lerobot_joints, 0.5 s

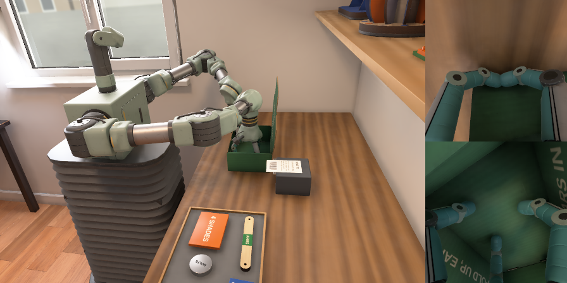R joints 92 -3 -93 70 -120 105 99, 515 93 14, 0 1 -100, -51 86 1, 66, tips 0 -41 143, 36 21 143, -35 21 143. L joints 110 51 -118 119 -118 82 74, 466 259 7, 17 0 -99, 85 51 15, 7, tips 0 14 130, 3 3 131, -15 -8 130. Torso joints 243. Base. Camera 596 -934 622, -19 87 -46, 98 18 -7
{"right_j1.pos": 92.2, "right_j2.pos": -3.1, "right_j3.pos": -93.3, "right_j4.pos": 69.9, "right_j5.pos": -119.9, "right_j6.pos": 105.3, "right_j7.pos": 99.0, "right_grip.pos": 46, "right_thumb_x.pos": 0.0, "right_thumb_y.pos": -40.6, "right_thumb_z.pos": 142.8, "right_index_x.pos": 35.7, "right_index_y.pos": 20.9, "right_index_z.pos": 142.9, "right_middle_x.pos": -35.5, "right_middle_y.pos": 20.7, "right_middle_z.pos": 143.2, "left_j1.pos": 109.6, "left_j2.pos": 51.0, "left_j3.pos": -118.1, "left_j4.pos": 118.7, "left_j5.pos": -118.2, "left_j6.pos": 82.1, "left_j7.pos": 74.4, "left_grip.pos": 5, "left_thumb_x.pos": 0.0, "left_thumb_y.pos": 13.7, "left_thumb_z.pos": 129.8, "left_index_x.pos": 3.3, "left_index_y.pos": 3.4, "left_index_z.pos": 131.0, "left_middle_x.pos": -14.6, "left_middle_y.pos": -8.0, "left_middle_z.pos": 130.4, "t1.pos": 243.2, "forward.pos": 0.0, "left.pos": 0.0, "turn_left.pos": 0.0}

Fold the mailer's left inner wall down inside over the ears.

{"right_j1.pos": 92.6, "right_j2.pos": -3.3, "right_j3.pos": -93.5, "right_j4.pos": 70.4, "right_j5.pos": -119.9, "right_j6.pos": 105.5, "right_j7.pos": 99.5, "right_grip.pos": 39, "right_thumb_x.pos": 0.0, "right_thumb_y.pos": -34.4, "right_thumb_z.pos": 136.4, "right_index_x.pos": 30.8, "right_index_y.pos": 18.0, "right_index_z.pos": 136.4, "right_middle_x.pos": -31.2, "right_middle_y.pos": 17.7, "right_middle_z.pos": 136.6, "left_j1.pos": 109.7, "left_j2.pos": 50.8, "left_j3.pos": -117.9, "left_j4.pos": 118.7, "left_j5.pos": -118.0, "left_j6.pos": 82.1, "left_j7.pos": 74.3, "left_grip.pos": 7, "left_thumb_x.pos": 0.0, "left_thumb_y.pos": 17.9, "left_thumb_z.pos": 130.9, "left_index_x.pos": -0.7, "left_index_y.pos": -1.7, "left_index_z.pos": 130.1, "left_middle_x.pos": -16.6, "left_middle_y.pos": -9.2, "left_middle_z.pos": 130.6, "t1.pos": 242.8, "forward.pos": 0.0, "left.pos": 0.0, "turn_left.pos": 0.0}
